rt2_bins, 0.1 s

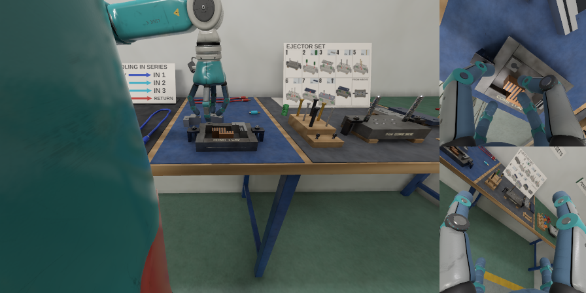R 369 -310 329, 53 78 -33, 82 -58 -5, 126, tips 0 -73 123, 72 0 123, 0 72 123, -72 0 123. L 323 439 86, 2 1 -100, 65 76 2, 47, tips 0 18 123, 40 0 123, 0 -42 123, -18 0 123. Base. Head 58 32. Camera 124 76 229, 45 72 -53, 85 -53 0

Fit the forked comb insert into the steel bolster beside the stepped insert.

0 128 128 128 128 128 128 0 128 128 128 128 128 128 128 128 128 128 128 128 120 142 131 136 124 102 160 128 128 128 128 128 128 128 128 128 128 128 128 128 128 128 128 128
